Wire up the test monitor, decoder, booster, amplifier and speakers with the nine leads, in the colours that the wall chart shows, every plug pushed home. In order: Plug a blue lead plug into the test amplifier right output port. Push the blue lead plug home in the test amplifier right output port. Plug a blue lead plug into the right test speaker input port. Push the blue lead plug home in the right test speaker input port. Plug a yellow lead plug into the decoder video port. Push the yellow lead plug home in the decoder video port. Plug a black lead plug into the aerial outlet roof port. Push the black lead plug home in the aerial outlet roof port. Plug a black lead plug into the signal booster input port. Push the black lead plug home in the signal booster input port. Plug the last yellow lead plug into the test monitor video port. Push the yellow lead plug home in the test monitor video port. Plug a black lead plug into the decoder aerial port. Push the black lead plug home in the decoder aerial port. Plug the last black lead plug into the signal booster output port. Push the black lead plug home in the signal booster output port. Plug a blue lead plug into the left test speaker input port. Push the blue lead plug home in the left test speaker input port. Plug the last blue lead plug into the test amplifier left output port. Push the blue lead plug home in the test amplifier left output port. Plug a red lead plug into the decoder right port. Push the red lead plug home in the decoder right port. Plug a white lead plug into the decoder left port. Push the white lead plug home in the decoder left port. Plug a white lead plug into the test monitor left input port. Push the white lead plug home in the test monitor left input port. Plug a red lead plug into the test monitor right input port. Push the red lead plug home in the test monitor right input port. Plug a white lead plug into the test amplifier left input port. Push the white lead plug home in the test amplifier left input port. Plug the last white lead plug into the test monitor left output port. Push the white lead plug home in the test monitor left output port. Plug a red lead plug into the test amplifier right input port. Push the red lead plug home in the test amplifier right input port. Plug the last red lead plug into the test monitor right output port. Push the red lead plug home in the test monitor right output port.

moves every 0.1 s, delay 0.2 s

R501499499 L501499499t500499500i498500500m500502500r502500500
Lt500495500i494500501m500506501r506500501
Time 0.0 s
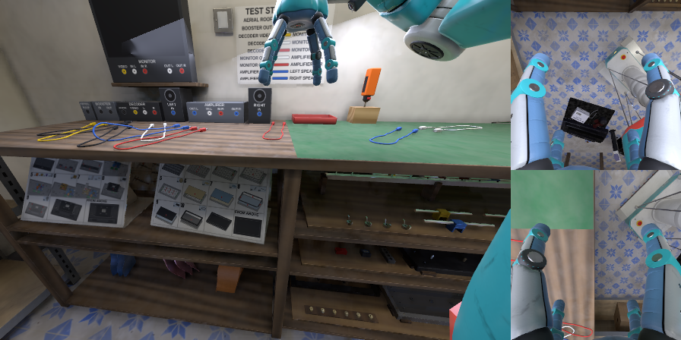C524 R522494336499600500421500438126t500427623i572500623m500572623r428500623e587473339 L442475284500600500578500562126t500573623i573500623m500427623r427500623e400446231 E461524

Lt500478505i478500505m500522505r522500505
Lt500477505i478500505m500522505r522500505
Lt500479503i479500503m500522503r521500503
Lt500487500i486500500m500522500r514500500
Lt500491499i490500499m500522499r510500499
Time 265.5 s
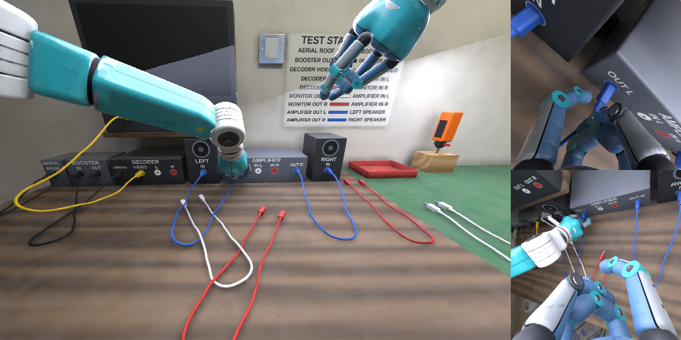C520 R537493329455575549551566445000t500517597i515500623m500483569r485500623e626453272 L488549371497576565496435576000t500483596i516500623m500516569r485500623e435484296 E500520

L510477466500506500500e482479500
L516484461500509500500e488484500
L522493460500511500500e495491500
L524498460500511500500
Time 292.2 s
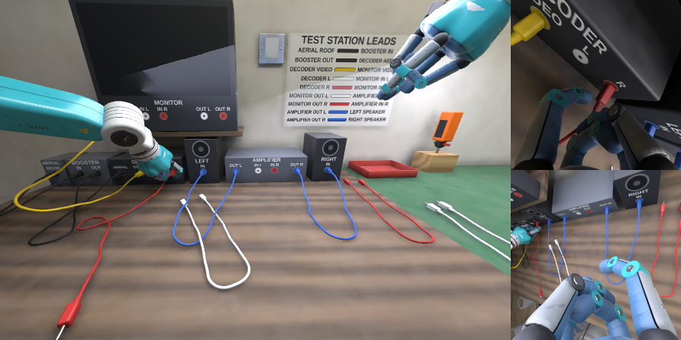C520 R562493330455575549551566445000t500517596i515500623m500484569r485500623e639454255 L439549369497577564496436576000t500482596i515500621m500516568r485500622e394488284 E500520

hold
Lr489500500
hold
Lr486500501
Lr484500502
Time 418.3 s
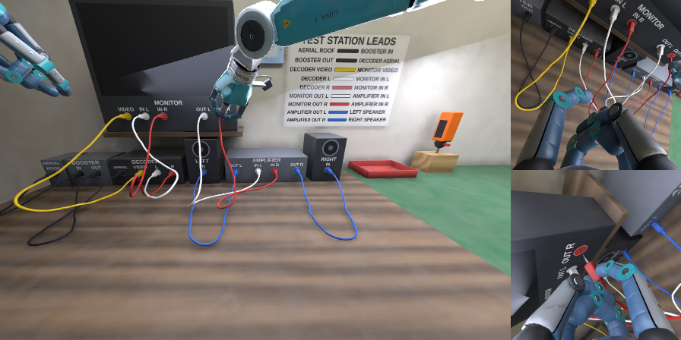C520 R483504370455565561472555421000t500518596i509500622m500484568r489500623e566464295 L425493324520575563523434572000t500482596i515500623m500517567r485500623e364449238 E500520

R500498505
R500499504
R500499504
R501499505
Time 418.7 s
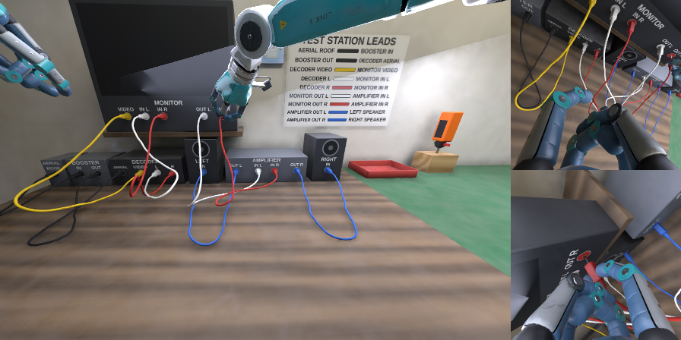C520 R483504372455566561472554421000t500518596i509500622m500484567r489500623e564465295 L425493324520575563523434572000t500482596i515500623m500516568r485500623e364449238 E500520

R501499507
R501499508
R501499506
hold
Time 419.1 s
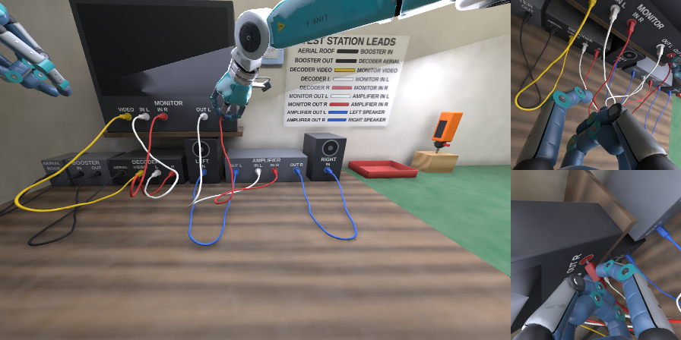C519 R482504373455566560472554420000t500518596i509500622m500484568r490500622e562466295 L425493324520575563523434571000t500482596i515500623m500516567r485500623e364449239 E500520

R501499502
R501499500
hold
hold
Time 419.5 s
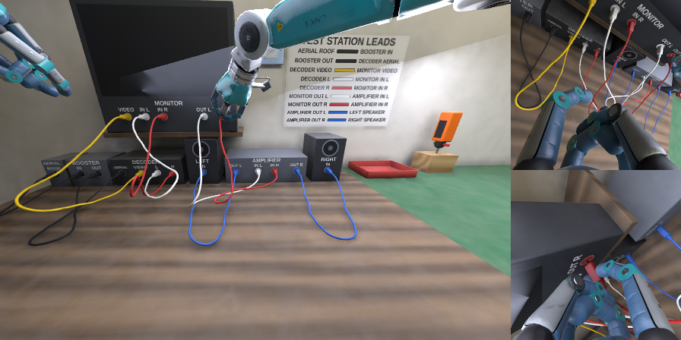C519 R483504373455566560472554420000t500518596i509500622m500484567r489500622e562466295 L425493324520575563523434571000t500483596i515500623m500516568r485500623e364449238 E500520

hold
Ri509500499r492500499
Rr491500499
R500499500i509500499r491500499
Ri506500501r495500501
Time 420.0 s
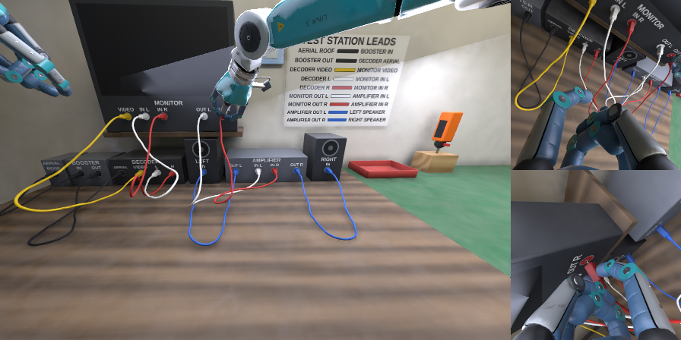C520 R483504374455566561472554421000t500518596i514500621m500484568r486500621e563466295 L425493324520575563523434572000t500482596i515500623m500516568r485500623e364449238 E500520

Ri500500502r501500502
Ri498500502r503500502
Ri497500501r504500501
hold
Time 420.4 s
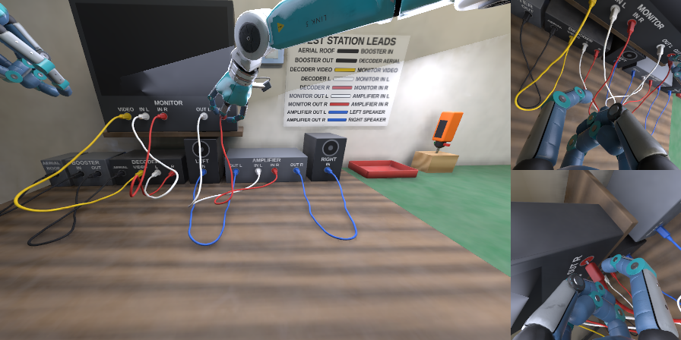C520 R483504373455566561472554421000t500518596i518500622m500484567r482500623e562466295 L425493324520575563523434572000t500483596i515500623m500516568r485500623e364449238 E500520

hold
R500499494501501500500i499500501
R500499488501502500500
R500500487
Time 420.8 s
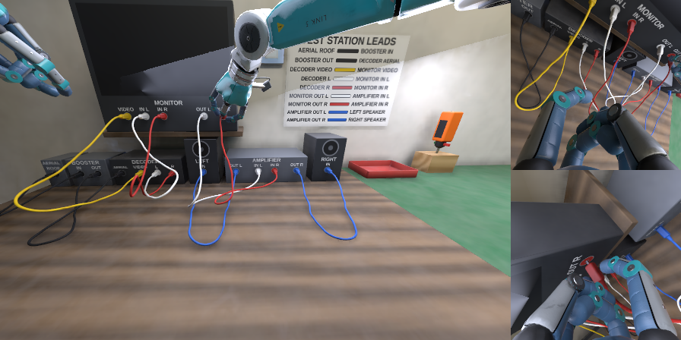C520 R482504373456566561472554421000t500518596i516500623m500484568r485500623e563465295 L425493324520575563523434572000t500482596i515500623m500516568r485500623e364449238 E500520

R499501490500501500500
hold
R500499498
hold
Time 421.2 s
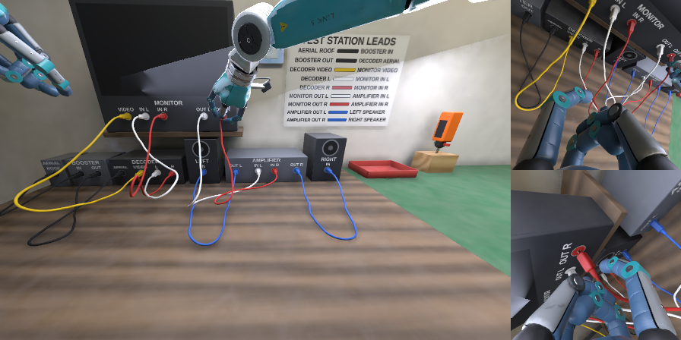C520 R482505369457565562470555422000t500518596i515500624m500484568r485500623e565464295 L425493324520575563523434572000t500482596i515500623m500517567r485500623e364449238 E500520

hold
Ri492500500r508500500
Ri482500490r518500490
Ri482500489r518500489
Ri485500489r516500489
Ri483500488r517500488
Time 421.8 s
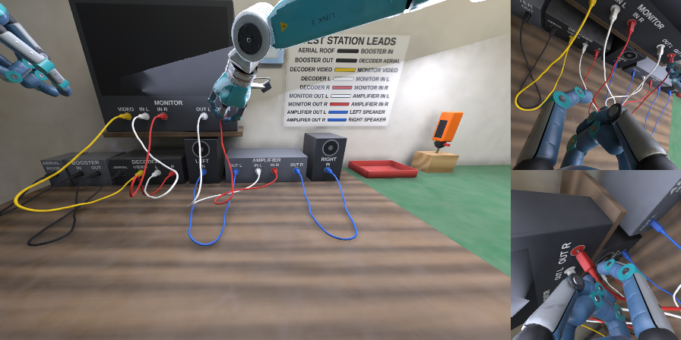C520 R482505369457565562470555422000t500518596i507500621m500484567r493500621e565464295 L425493324520575563523434572000t500482596i515500623m500516568r485500623e364449238 E500520

hold
hold
hold
hold
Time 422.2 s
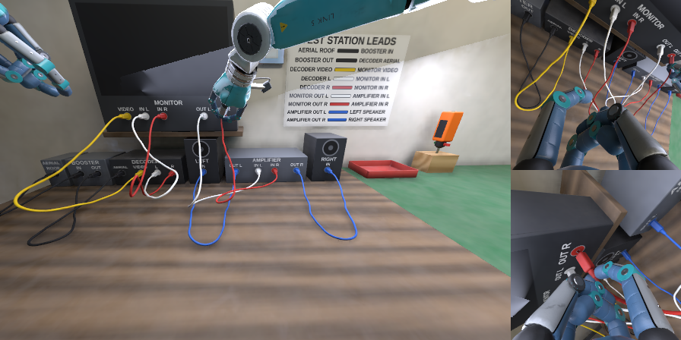C520 R482505369457565562470555422000t500518596i507500620m500484568r493500620e565464295 L425493324520575563523434572000t500482596i515500623m500517567r485500623e364449238 E500520

hold
hold
R500498501
R500498503
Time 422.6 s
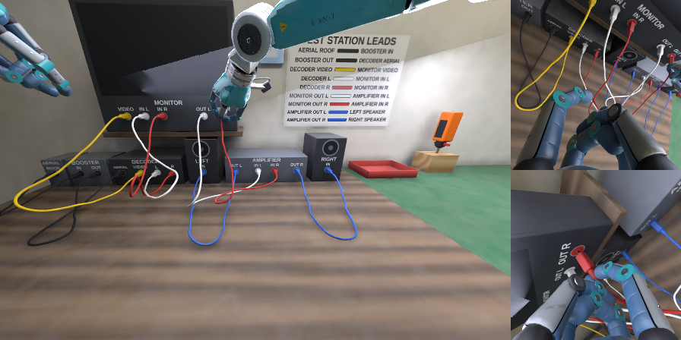C520 R482505369457565562470555422000t500518596i507500620m500484568r493500620e565464295 L425493324520575563523434572000t500483596i515500623m500516568r485500623e364449238 E500520

R501498506
R501499508
R502499511501501500500
R503499513
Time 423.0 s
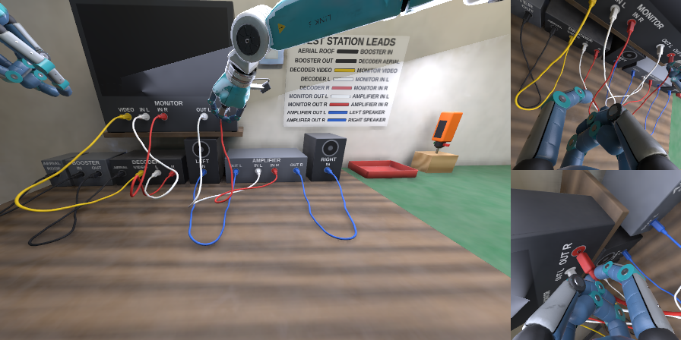C519 R482505370457566562471554421000t500518596i507500620m500484568r493500620e564465296 L425493324520575563523434571000t500482596i515500623m500516568r485500623e364449239 E500520

R504498515
R504498514
R505498514
R505498513
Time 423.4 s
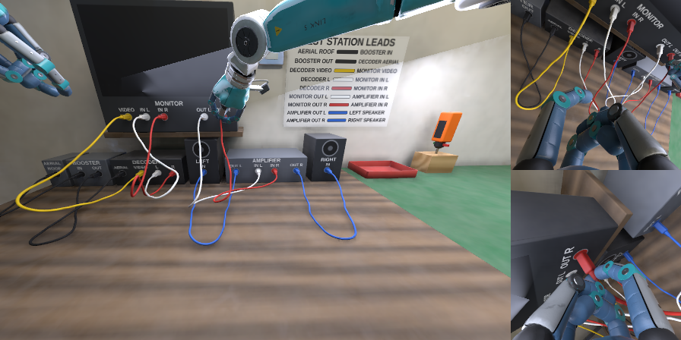C519 R481506372456566561471554421000t500518596i507500619m500484568r494500619e562466296 L425493324520575563523434571000t500483596i515500623m500516568r485500623e364449239 E500520

R504498507
R503498501
R502498500
R502498500
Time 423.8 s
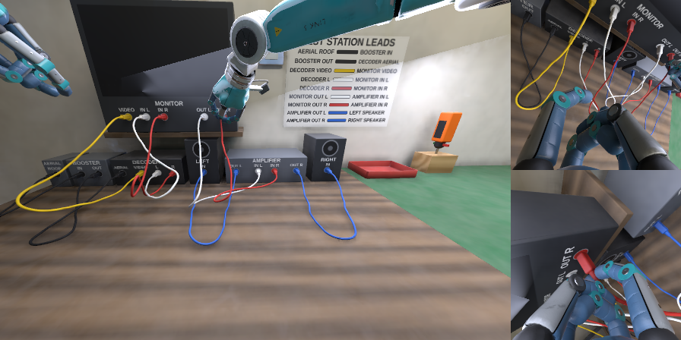C519 R481505371457565562470555422000t500518596i507500620m500484568r494500619e563465295 L425493324520575563523434571000t500482596i515500623m500516568r485500623e364449238 E500520

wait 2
Ri498500497r501500498
Ri509500500r491500500
hold
Ri509500499r491500499
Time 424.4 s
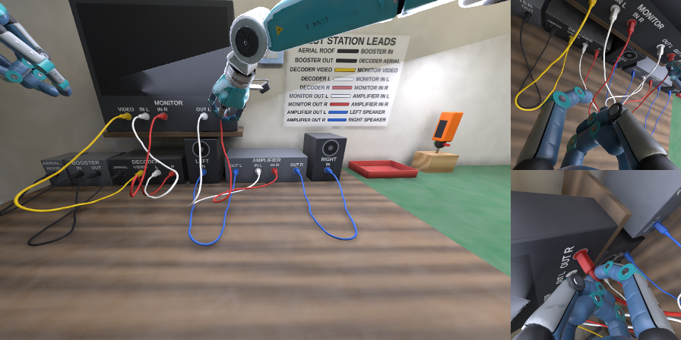C520 R482505371457565563470555422000t500518596i508500620m500484568r493500619e563465295 L425493324520575563523434572000t500482596i515500623m500516568r485500623e364449238 E500520

Ri507500502r494500502
Ri502500503r498500504
Ri498500503r502500503
Ri497500502r502500502
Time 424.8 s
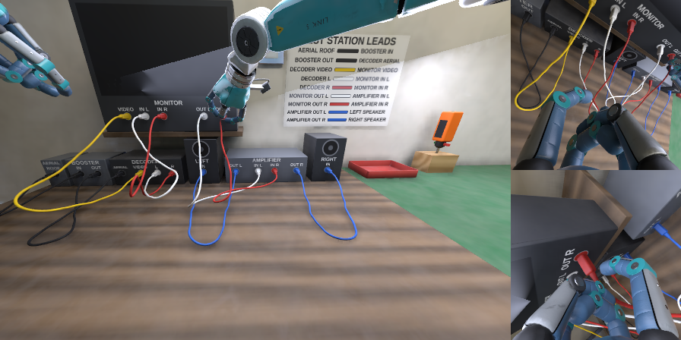C520 R482505371457565563470555422000t500518596i518500620m500484568r483500619e563465295 L425493324520575563523434572000t500482596i515500623m500516568r485500623e364449238 E500520

Rr502500501
hold
hold
R508488488502502496500
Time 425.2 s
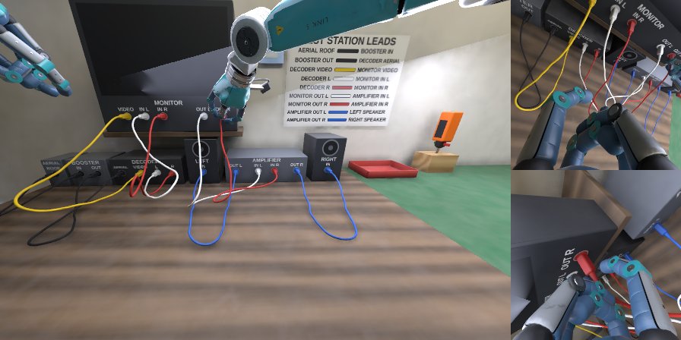C520 R482505371457565563470555422000t500518596i516500623m500484568r485500623e563465295 L425493324520575563523434572000t500482596i515500623m500517567r485500623e364449238 E500520

R518479476503504493500
R527478469504504491500e527464495
R532485468505505490500e527467493
R535490470505505489500
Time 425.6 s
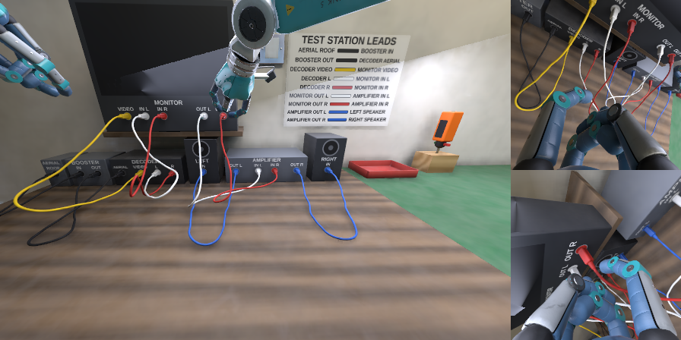C520 R489499363466566567472561426000t500518596i515500623m500484568r485500623e571455294 L425493324520575563523434571000t500483596i515500623m500516568r485500623e364449238 E500520

R537494470504505489500
R538495470504505489500
R538495470503505489500
R538495470503505489500
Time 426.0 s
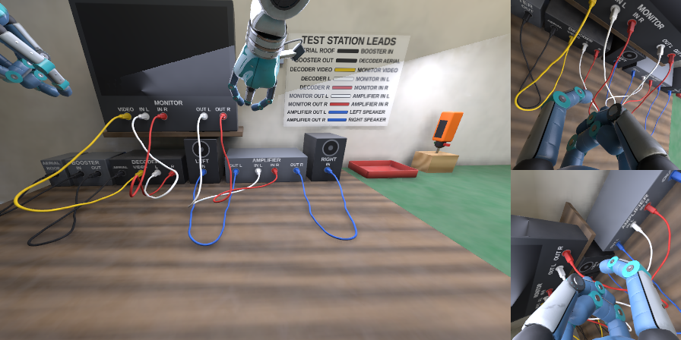C520 R505497351481565574476570433000t500518596i515500623m500484568r485500623e582446290 L425493324520575563523434572000t500482596i515500623m500516568r485500623e364449238 E500520

R538495470504505489500e518481488
R538495470504505489500
R537495471503505489500
R534495473502505490500
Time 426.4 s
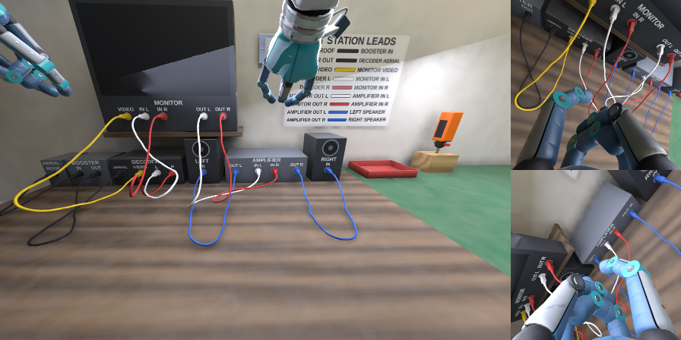C520 R521495338496562578483577438000t500518596i515500623m500484568r485500623e591438285 L425493324520575563523434572000t500483596i515500623m500516568r485500623e364449238 E500520

R530495477502505491500
R524496481502504492500e506490492
R517498486501503494500e503491494
R509498492
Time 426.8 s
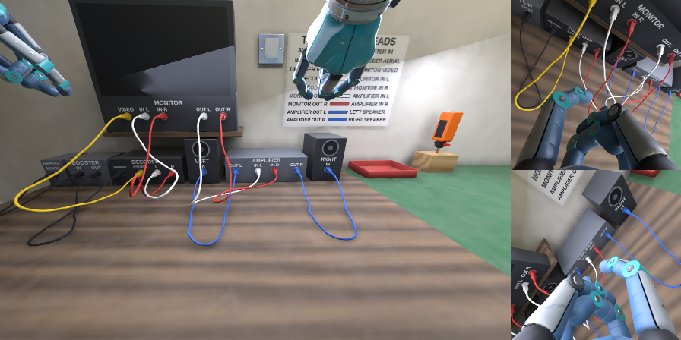C520 R534493328510559580490581442000t500518596i515500623m500484567r485500623e596433281 L425493324520575563523434572000t500482596i515500623m500516568r485500623e364449238 E500520

hold
hold
R500499499
R500499499
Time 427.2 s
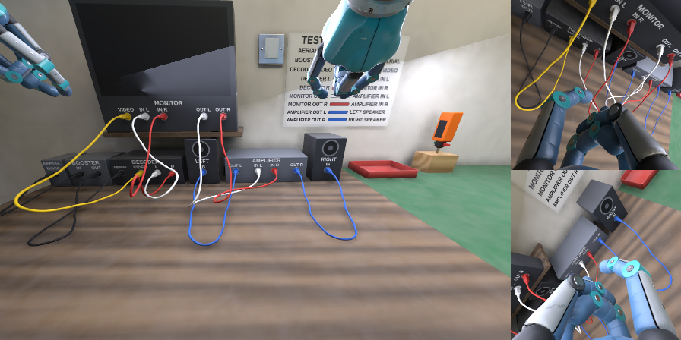C520 R537493326512558580491581442000t500518596i515500623m500484568r485500623e596432280 L425493324520575563523434572000t500482596i515500623m500517567r485500623e364449238 E500520

hold
hold
hold
hold
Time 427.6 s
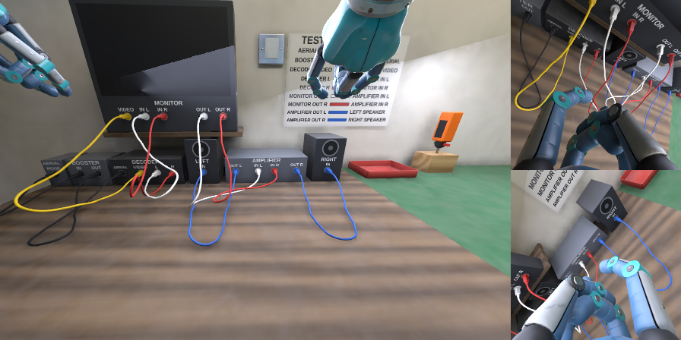C520 R537493326512558580491581442000t500518596i515500623m500484567r485500623e596432280 L425493324520575563523434572000t500483596i515500623m500516568r485500623e364449238 E500520

hold
hold
hold
hold
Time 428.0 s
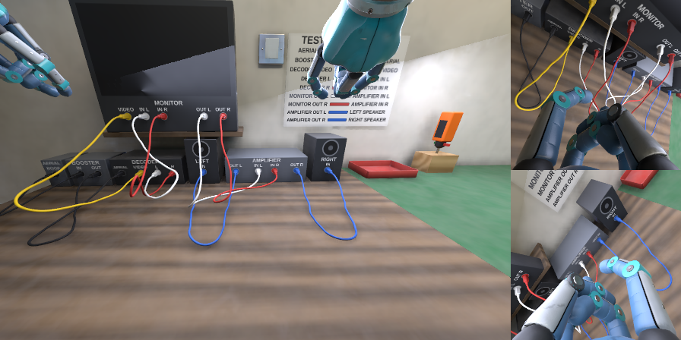C520 R537493326512558580491581442000t500518596i515500623m500484567r485500623e596432280 L425493324520575563523434572000t500482596i515500623m500516568r485500623e364449238 E500520

done
